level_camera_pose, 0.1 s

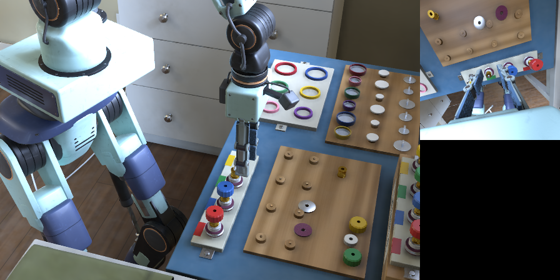R 72 776 925, 1 100 0, -32 0 -95, 41. Base. Camera 873, 0 62 78, 100 0 0
R518694481501600500468500405041 B500500500

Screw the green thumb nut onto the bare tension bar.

R527694472501600500461500408041
